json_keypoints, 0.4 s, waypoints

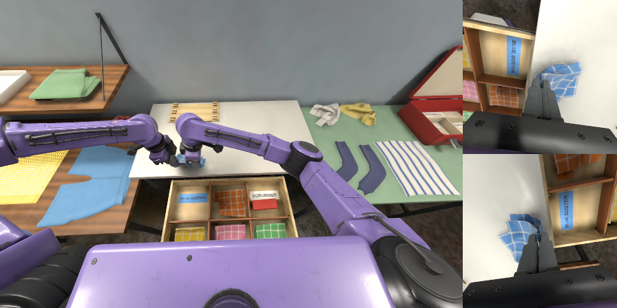R 426 134 200, 0 13 -99, -100 -1 -1, 7. L 426 221 199, 0 -13 -99, 100 1 0, 4. Base. Camera 119 -2 749, 53 -2 -85, -3 -100 0
{"right": {"points": [425.9, 118.0, 318.9, 439.9, 133.6, 200.0, 413.0, 133.4, 199.9]}, "left": {"points": [426.0, 236.7, 318.3, 438.0, 220.8, 199.4, 414.3, 220.6, 199.4]}, "base": [0.0, 0.0, 0.000]}

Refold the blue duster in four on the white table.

{"right": {"points": [384.7, 117.8, 293.9, 397.8, 133.7, 175.0, 372.2, 133.5, 174.9]}, "left": {"points": [383.8, 237.1, 294.5, 396.9, 221.0, 175.6, 370.8, 221.1, 175.6]}}
